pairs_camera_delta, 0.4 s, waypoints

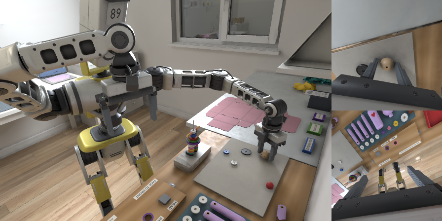R -85 31 535, 6 89 45, -84 28 -45, 110. L 409 178 845, 6 89 45, 39 39 -83, 47. Base. Camera 1369, -6 -89 -45

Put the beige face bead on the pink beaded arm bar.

R: position x=+0 y=+0 z=+0 | L: position x=+0 y=+3 z=+0 rotation rx=-0.2 ry=-0.3 rz=-0.2 | base forward=+0 left=+0 turn_left=+0.0
